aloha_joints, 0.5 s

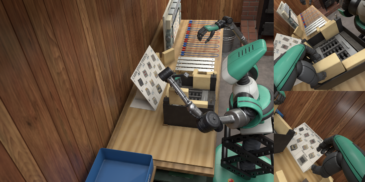R joints 137 109 -66 116 130 -73 -12, 364 -363 315, 47 33 -82, 68 46 58, 41, tips 15 19 124, 21 75 126, 4 75 125, -13 75 122, -28 77 109. L joints 133 46 -77 73 139 -108 -38, 461 190 297, -14 0 -99, 4 100 -1, 26, tips 15 -25 124, 22 -66 126, 4 -66 125, -13 -66 122, -28 -66 109. Torso joints 148. Base. Camera 258 1455 1360, 27 -73 -63, -96 -25 -11
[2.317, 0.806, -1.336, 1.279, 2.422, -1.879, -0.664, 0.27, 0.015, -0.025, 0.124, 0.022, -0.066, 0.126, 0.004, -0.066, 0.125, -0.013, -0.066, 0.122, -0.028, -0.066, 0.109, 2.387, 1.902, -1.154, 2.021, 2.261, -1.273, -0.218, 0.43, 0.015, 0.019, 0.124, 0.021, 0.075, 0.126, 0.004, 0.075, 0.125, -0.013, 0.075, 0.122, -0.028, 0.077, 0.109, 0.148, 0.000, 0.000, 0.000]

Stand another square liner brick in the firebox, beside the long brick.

[2.223, 0.931, -1.374, 1.475, 2.401, -1.758, -0.709, 0.12, 0.013, -0.053, 0.114, 0.021, -0.051, 0.121, 0.004, -0.060, 0.122, -0.012, -0.061, 0.120, -0.027, -0.064, 0.108, 2.387, 1.906, -1.156, 2.023, 2.262, -1.272, -0.220, 0.43, 0.015, 0.018, 0.124, 0.021, 0.075, 0.126, 0.004, 0.075, 0.125, -0.012, 0.075, 0.122, -0.028, 0.078, 0.109, 0.148, 0.000, 0.000, 0.000]
